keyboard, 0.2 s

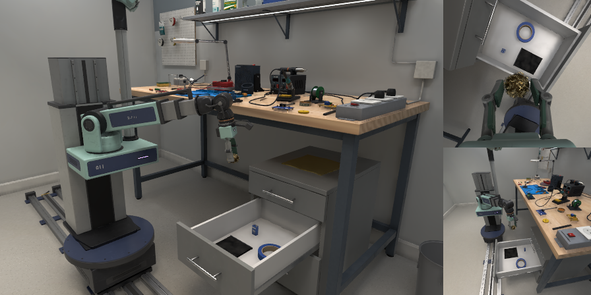R 47 386 1219, 18 98 -2, -32 4 -95, 51. Camera 796, 0 27 96, 100 0 0

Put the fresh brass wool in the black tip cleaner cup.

> a8 r38 w28 q4 l1 x17
